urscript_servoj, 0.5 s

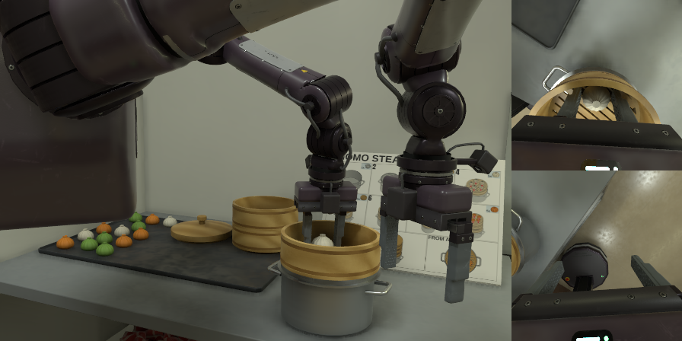R joints 113 39 -116 106 -75 14 154, 473 -177 182, 0 0 -100, 0 -100 0, 110. L joints 109 21 -124 92 -67 13 52, 515 135 126, 3 10 -99, 96 -27 0, 49. Torso joints 764. Base. Camera 61 -628 400, 37 92 -15, 93 -38 1
servoj([1.9742, 0.6852, -2.0196, 1.8431, -1.3075, 0.2459, 2.6919]) # right
rq_move(0) # right
servoj([1.9039, 0.3661, -2.1682, 1.6024, -1.1755, 0.2287, 0.9160]) # left
rq_move(143) # left
set_torso([0.764])
set_base([0.000, 0.000, 0.0000])

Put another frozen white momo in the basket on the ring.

servoj([2.0123, 0.4031, -2.1117, 1.6447, -1.2740, 0.3085, 0.8988]) # left
